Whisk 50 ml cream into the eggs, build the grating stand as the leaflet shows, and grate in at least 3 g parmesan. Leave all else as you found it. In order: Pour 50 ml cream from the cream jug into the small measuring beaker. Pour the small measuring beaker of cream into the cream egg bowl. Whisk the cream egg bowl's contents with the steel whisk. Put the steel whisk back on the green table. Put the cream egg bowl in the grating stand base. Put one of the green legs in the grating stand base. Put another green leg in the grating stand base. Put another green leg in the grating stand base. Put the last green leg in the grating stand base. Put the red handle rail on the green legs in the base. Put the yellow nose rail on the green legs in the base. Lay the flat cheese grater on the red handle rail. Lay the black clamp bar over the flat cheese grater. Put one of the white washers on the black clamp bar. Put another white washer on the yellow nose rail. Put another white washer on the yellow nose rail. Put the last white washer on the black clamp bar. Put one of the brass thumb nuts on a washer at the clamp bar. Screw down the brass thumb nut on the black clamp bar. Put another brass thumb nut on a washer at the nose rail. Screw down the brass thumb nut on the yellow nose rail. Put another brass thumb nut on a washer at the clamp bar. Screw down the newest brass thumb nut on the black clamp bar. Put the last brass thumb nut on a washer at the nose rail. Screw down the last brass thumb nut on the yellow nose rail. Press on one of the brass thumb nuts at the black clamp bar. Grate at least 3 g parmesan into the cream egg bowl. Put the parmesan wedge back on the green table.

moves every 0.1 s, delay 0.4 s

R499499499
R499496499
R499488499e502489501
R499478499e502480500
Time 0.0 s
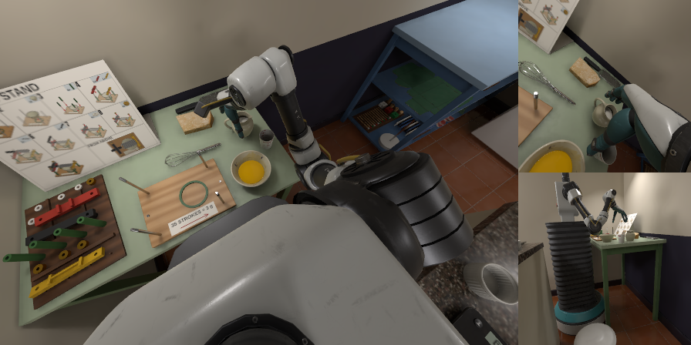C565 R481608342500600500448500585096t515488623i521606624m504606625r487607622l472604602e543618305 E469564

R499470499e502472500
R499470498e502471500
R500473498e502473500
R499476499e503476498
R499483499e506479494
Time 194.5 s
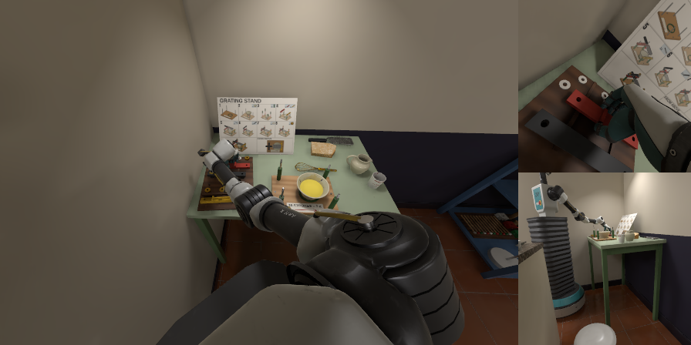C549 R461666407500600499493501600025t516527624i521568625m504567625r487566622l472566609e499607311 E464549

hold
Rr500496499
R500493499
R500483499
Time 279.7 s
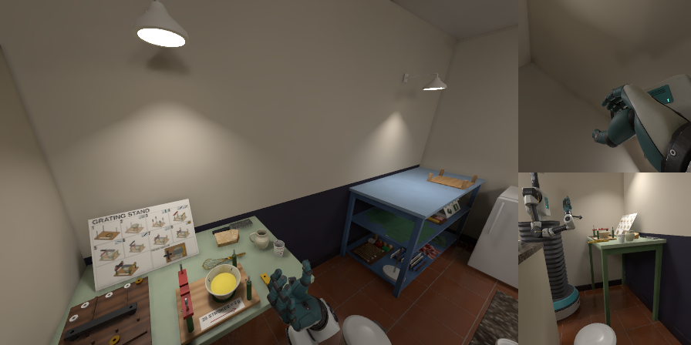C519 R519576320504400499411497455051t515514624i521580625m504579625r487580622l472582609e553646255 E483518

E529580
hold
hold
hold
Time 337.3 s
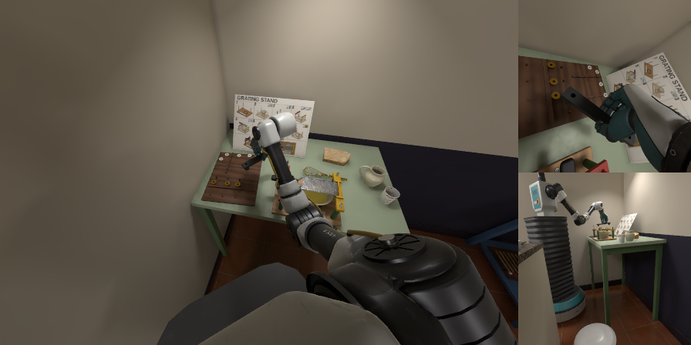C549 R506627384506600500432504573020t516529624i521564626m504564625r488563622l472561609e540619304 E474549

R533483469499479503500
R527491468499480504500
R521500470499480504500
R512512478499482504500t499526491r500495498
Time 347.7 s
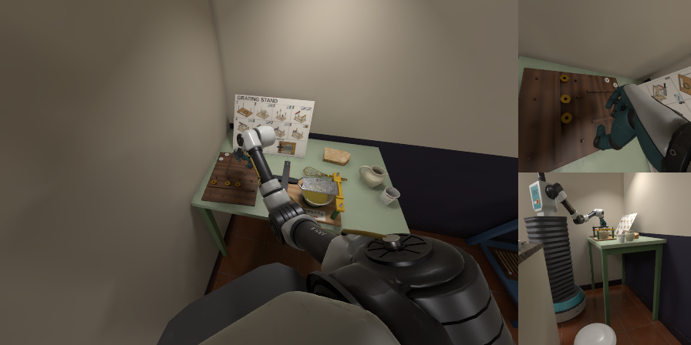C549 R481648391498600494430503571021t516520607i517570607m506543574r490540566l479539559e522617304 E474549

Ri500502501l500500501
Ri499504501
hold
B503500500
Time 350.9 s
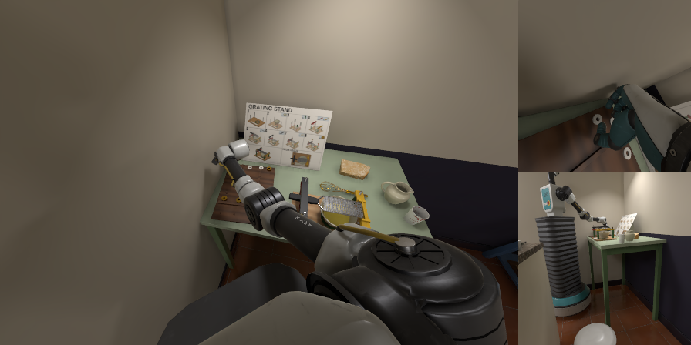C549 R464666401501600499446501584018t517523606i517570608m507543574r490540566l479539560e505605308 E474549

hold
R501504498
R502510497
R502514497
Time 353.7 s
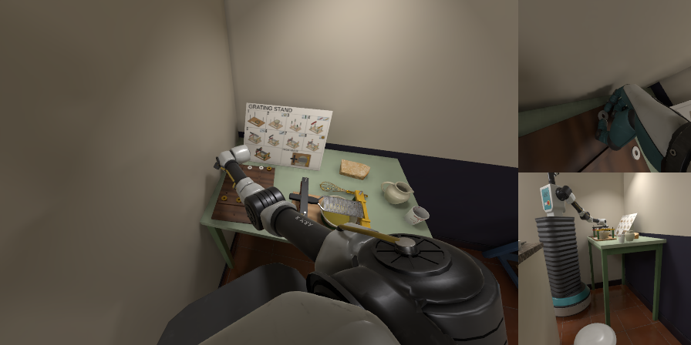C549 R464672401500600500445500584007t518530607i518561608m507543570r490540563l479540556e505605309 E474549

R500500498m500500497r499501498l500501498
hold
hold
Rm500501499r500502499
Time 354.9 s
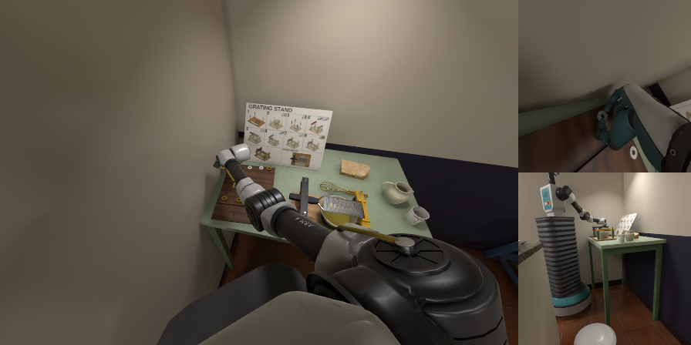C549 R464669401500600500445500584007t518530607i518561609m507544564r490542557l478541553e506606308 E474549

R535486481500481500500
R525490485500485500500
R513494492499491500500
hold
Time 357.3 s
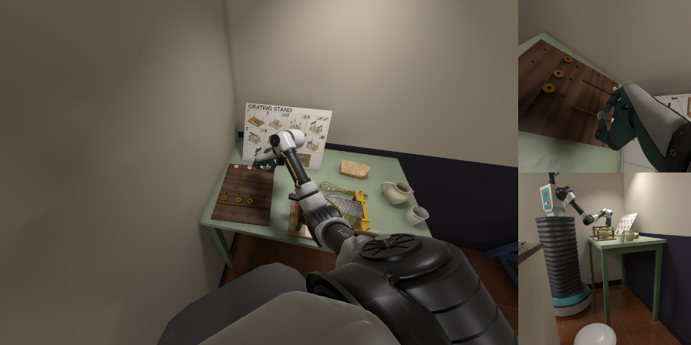C549 R511648381501600500404501527007t518530607i518561609m507544564r490542557l479541553e554619302 E474549

R546474472499479501500
R542476473500479501500
R538480475500479501500
R531489478500481500500
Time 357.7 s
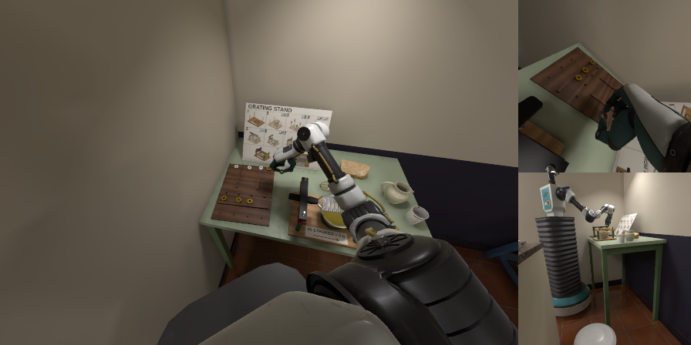C549 R527640372501600500400501507007t518530607i519561609m507544564r490542557l479541553e573612302 E474549

R523497483499485500500
R513501489499491500500
hold
hold
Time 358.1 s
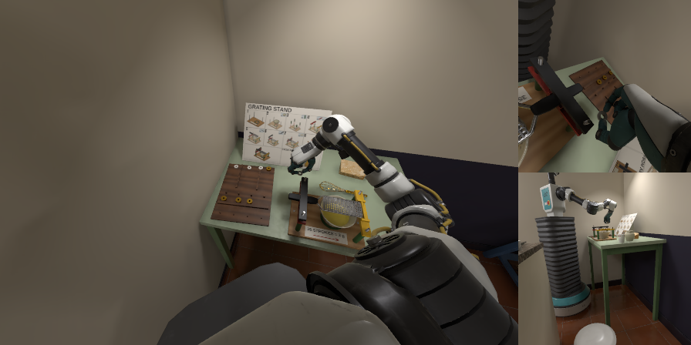C549 R544632362501600501403501477007t517530608i519561608m507544564r490542557l479541553e597592299 E474549

hold
hold
hold
R499499500
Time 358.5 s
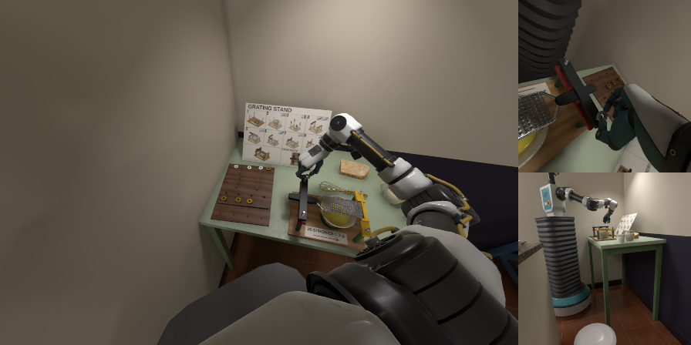C549 R547632360500600500405501469007t517530608i519561608m507544564r490542557l479541553e600589298 E474549

R498499500
hold
R498499499
hold
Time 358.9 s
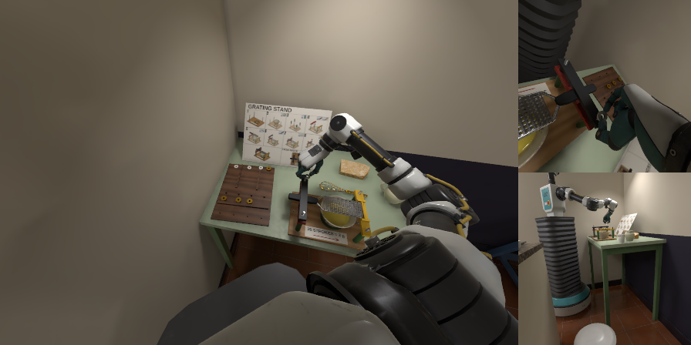C549 R547632360500600500405501469007t517530608i519561608m507544564r490542557l479541553e600589298 E474549

hold
R498501500
R496504501
hold
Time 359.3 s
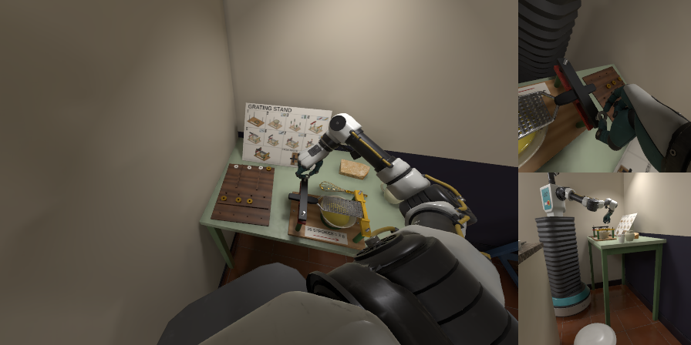C549 R547632360501600500405501469007t517530608i519561608m507544564r490542557l479541553e599589298 E474549

R497501500t501504497i500494498
hold
hold
hold
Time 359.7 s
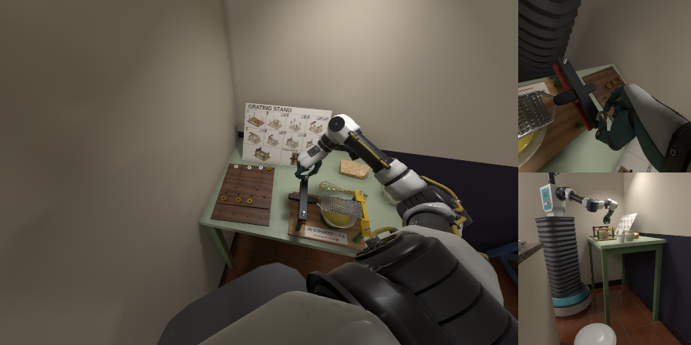C549 R546634360500600500405500469007t517530608i519561608m507544564r490542557l479541553e598592298 E474549

R500499499
hold
R500501499
R499502499
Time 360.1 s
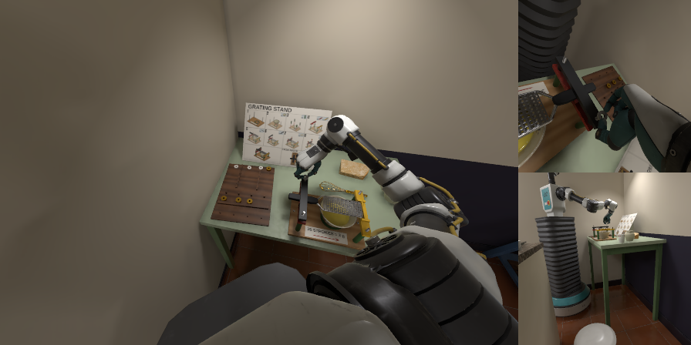C549 R546634360500600500405501469007t518531607i518561609m507544564r490542557l479541553e598592298 E474549

R499502499
hold
hold
hold
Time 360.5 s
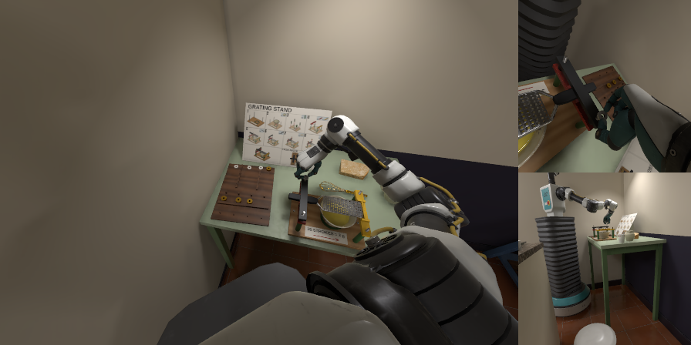C549 R546634360501600500405501469007t518531607i518561609m507544564r490542557l479541553e598592298 E474549

R499500499
R499503499
R499507499
R499509500
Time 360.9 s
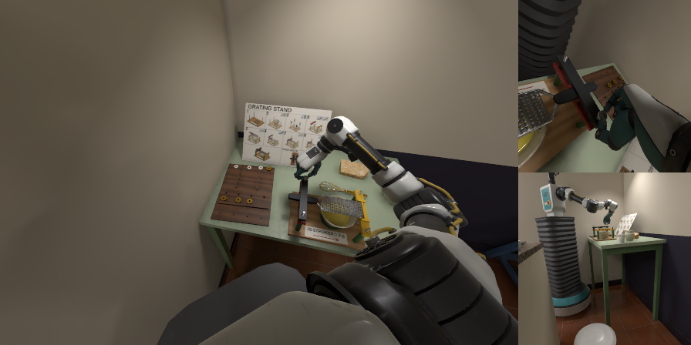C549 R546635360500600500405501469007t518531607i518561609m507544564r490542557l479541553e597592298 E474549

R499509500
hold
R499501499
hold
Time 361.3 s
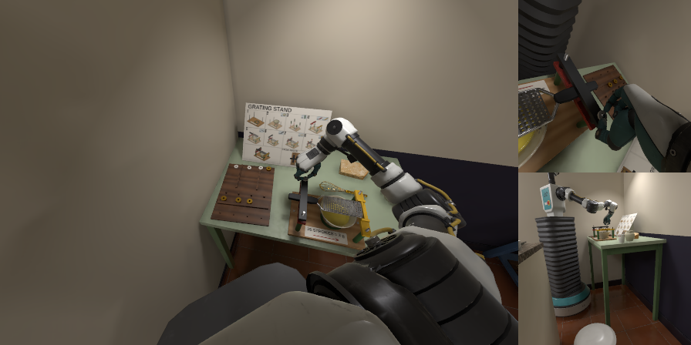C549 R546638360500600500405500469007t518531607i518561609m507544564r490542557l479541553e596594297 E474549

hold
R499499500
hold
hold
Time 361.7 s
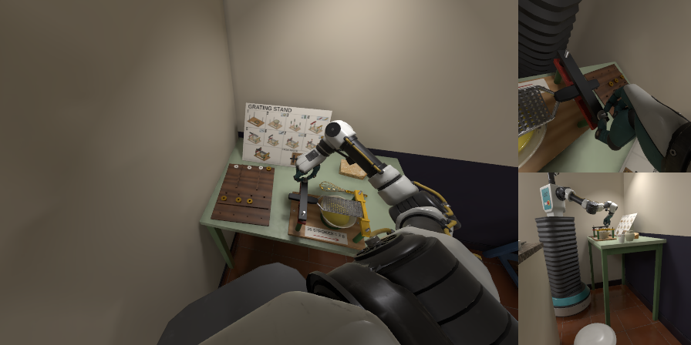C549 R546639361500600500405500469007t518530607i518561609m507544564r490542557l479541553e596595297 E474549

hold
hold
hold
hold
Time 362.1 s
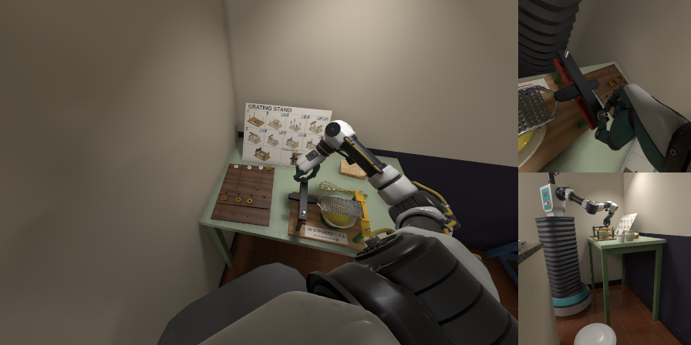C549 R546639361500600500405500469007t518530607i518561609m507544564r490542557l479541553e596595297 E474549

hold
Rt500503498i501496498
Rt500501500i500499500
Rt500499500i500501500
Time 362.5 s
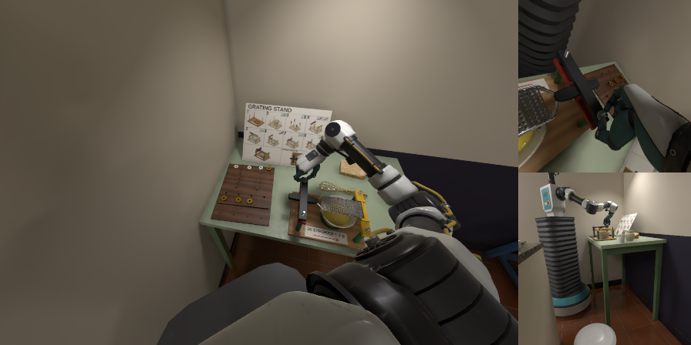C549 R546639361500600500405500469007t518530607i518561609m507544564r490542557l479541553e596595297 E474549

Rt500496500i500504500
Rt499494500i499507500
R499498499t499494499i499509499m500499505r500500503l500500502
Ri499506499m500500506r500500504l500499503
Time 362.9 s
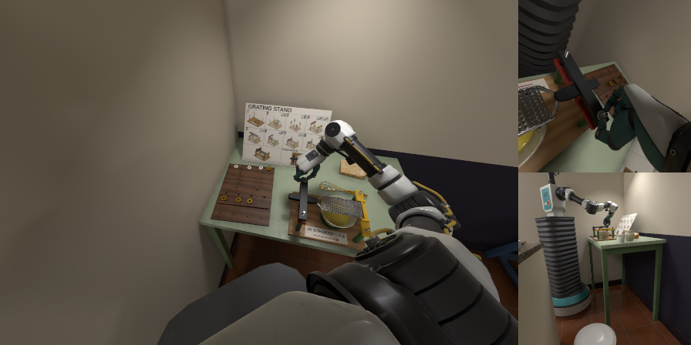C549 R546639361500600500405500469007t518530608i518561609m507544564r490542557l479541553e596595297 E474549

Rm500500506r500499503
Rm500500505r500500502
Rm500500504r500500502l500500502
Rr500500502
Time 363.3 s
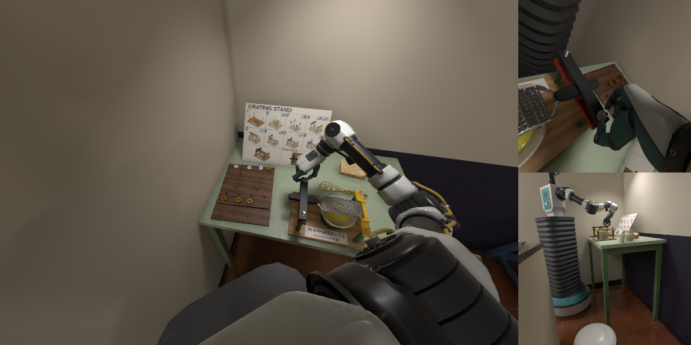C549 R546639361500600500405501469018t517524607i517570608m507544568r490542560l478541554e596595297 E474549

Rr500500502
Rr500500502l500500502
hold
R497490501500502500500r500499501
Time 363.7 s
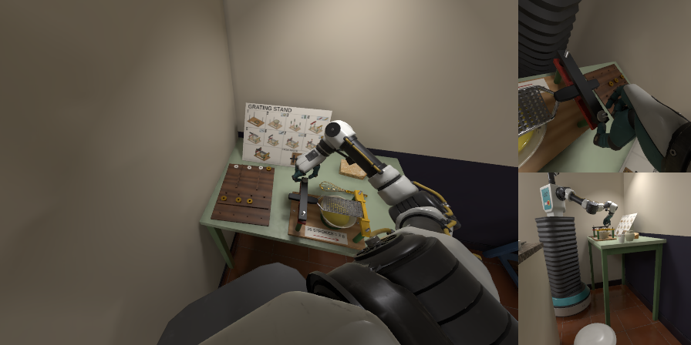C549 R546639361500600500405501469019t517523606i517570608m507544573r490542563l478540557e596595297 E474549

R494476503500505500500r500499501l501499501
R485476510500510500500
R474491518500516500500r500499501
R463509526500519501500
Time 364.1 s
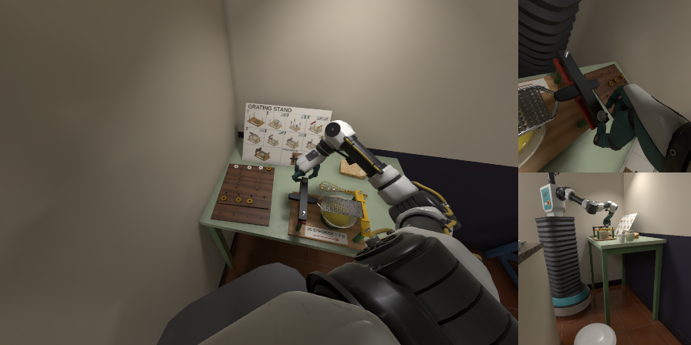C549 R546638361500600500405500470019t517523606i517570608m507544574r490542565l478540559e596595297 E474549

R456519531500521501500
R454523534500520500500
R453526534500520500500
R455527533500519499500
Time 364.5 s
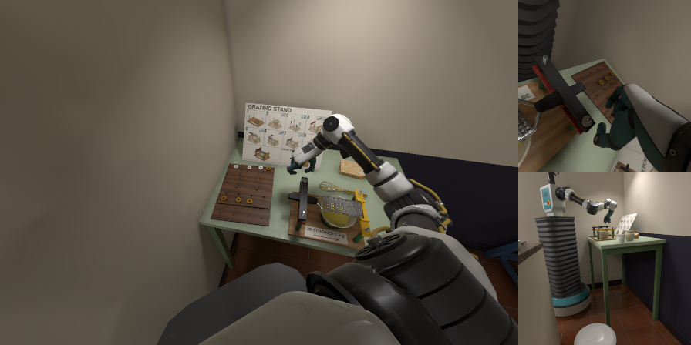C549 R538634367500600500401500487019t517523606i517570608m507544574r490540566l479539559e589599301 E474549

R456527532501518499500
R456527533501519499500
R456528533502519499500
R460526529501520499500
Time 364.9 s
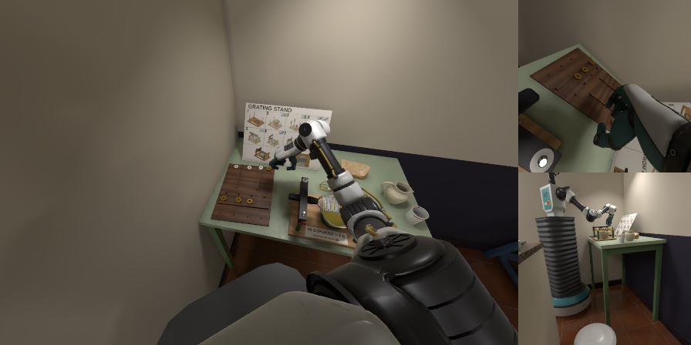C549 R524642378499600499400499510019t517523606i517570608m507544574r490540566l479539559e571611304 E474549

R466523525502520499500
R477515517502517499500
R489507508
R497501501501503500500
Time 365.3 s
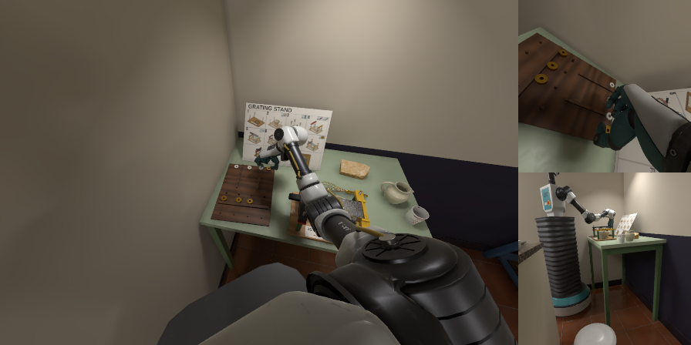C549 R506654392500600499407500536019t517523606i517570608m507544574r490540566l479539559e544615309 E474549

hold
hold
hold
R499498499500501500500
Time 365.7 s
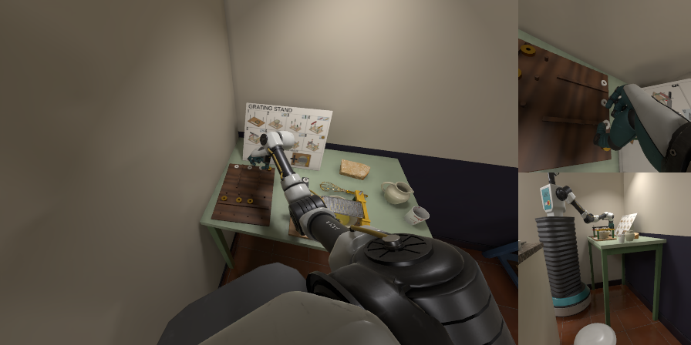C549 R500658396500600500413500550019t517523606i517570608m507544574r490540566l479539559e537615309 E474549

R497499501500507500500
R495500504500514500500
R492502506501518500500
R489503508501519500500
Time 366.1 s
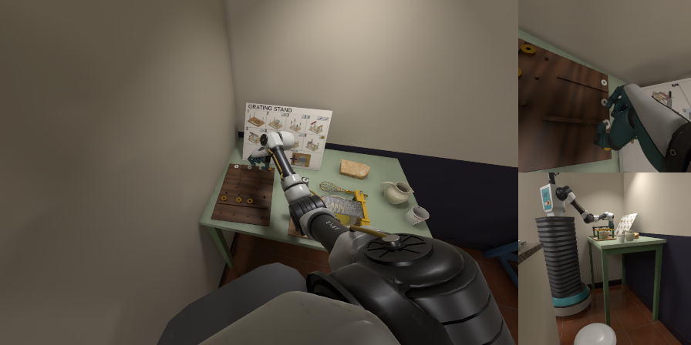C549 R500659396500600500413500550019t517523606i517570608m507544574r490540566l479539559e537615309 E474549

R487504509500518499500
R486504511500519499500
R486504511501519500500
R487505510501519500500
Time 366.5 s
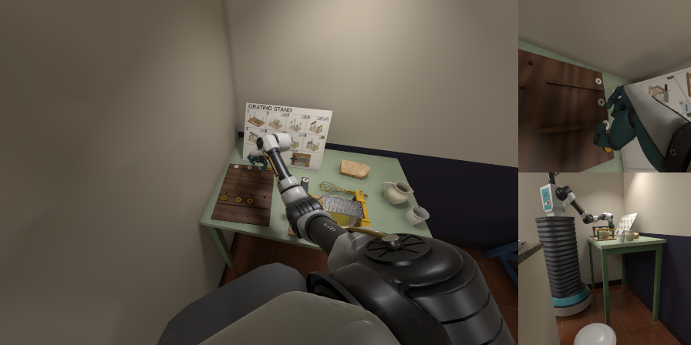C549 R498659398500600500423500564019t517523606i517570608m507544574r490540566l479539559e534616307 E474549

R487505510501519500500
R487505510500519499500
R489506508500519500500
R491506506501517500500
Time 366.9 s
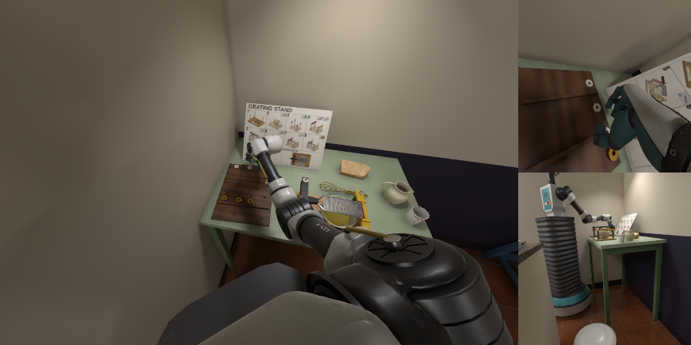C549 R493662403500600500443500582019t517523606i517570608m507544574r490540566l479539559e525615307 E474549

R496504502501511500500
R498500500
hold
hold
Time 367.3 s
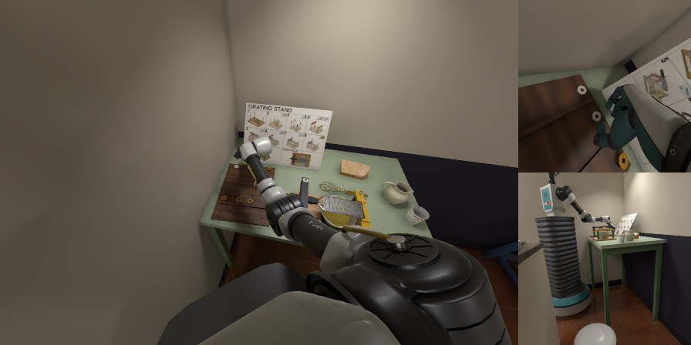C549 R489665407500600499465500594019t517523606i517570608m507544574r490540566l479539559e519613308 E474549

hold
hold
hold
R500498498500501500500
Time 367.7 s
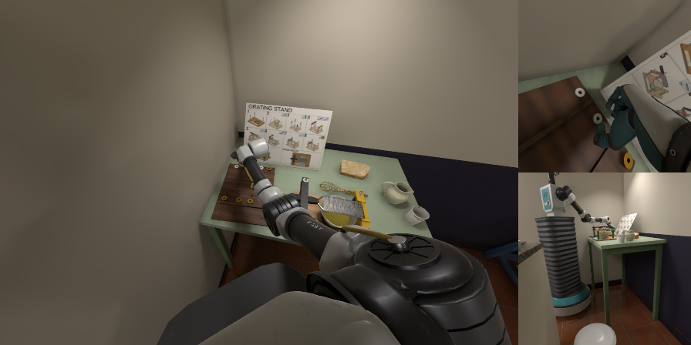C549 R489665407500600500469500595019t517523606i517570608m507544574r490540566l479539559e517612307 E474549

hold
hold
hold
R500505499
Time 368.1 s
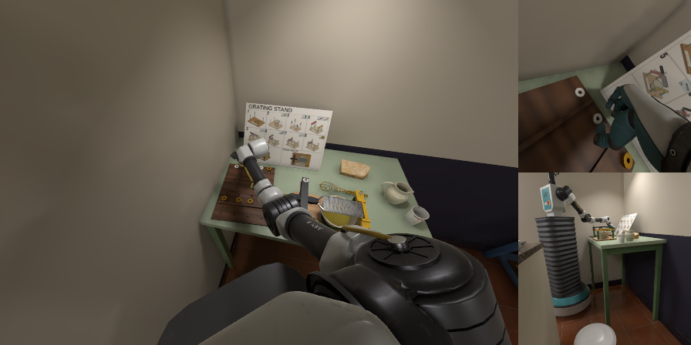C549 R489665407500600500468500595019t517523606i517570608m507544574r490540566l479539559e517612307 E474549

R500511499
R500515499
R500513499
R500508498
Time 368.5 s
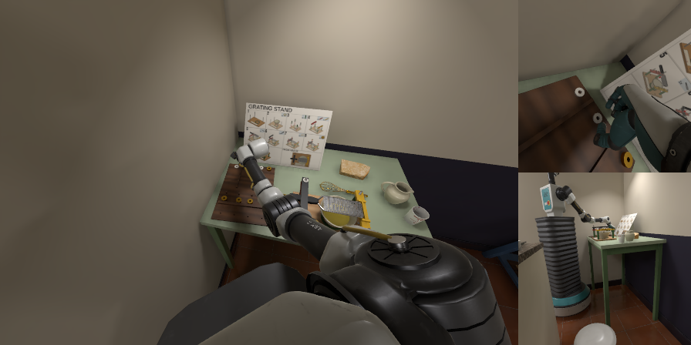C549 R489666407500600500469500595019t517523606i517570608m507544574r490540566l479539559e517612307 E474549

hold
hold
hold
R499498499t500505500i500495500
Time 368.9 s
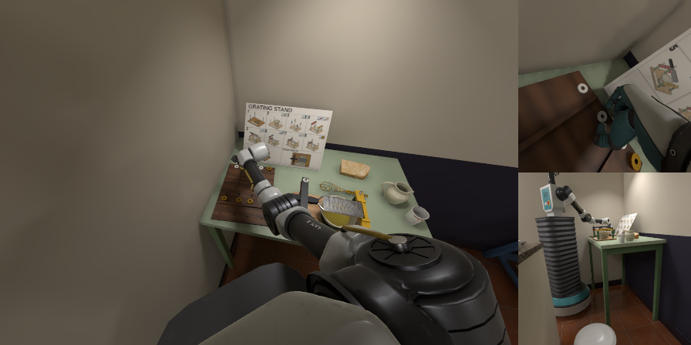C549 R489671407500600500469500595019t517523606i517570608m507544574r490540566l479539559e517612308 E474549

hold
Ri500495500
Rt500502500i501495500
Ri501495500
